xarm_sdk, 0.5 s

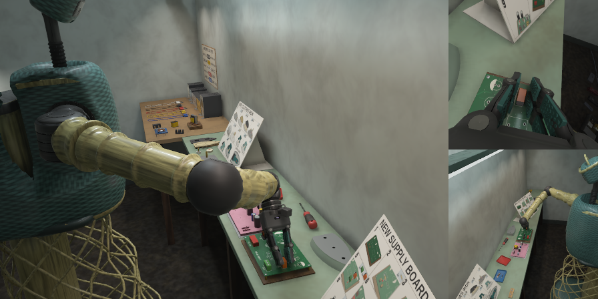R 651 -354 56, 4 -62 -79, -100 -6 0, 21. Camera 344 -1323 778, 14 93 -34, 98 -18 -7
arm.set_servo_cartesian([650.8, -353.7, 56.4, 180.0, -38.1, -86.4])
arm.set_gripper_position(159)

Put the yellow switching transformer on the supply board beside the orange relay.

arm.set_servo_cartesian([653.5, -334.0, 101.2, 180.1, -38.0, -81.1])
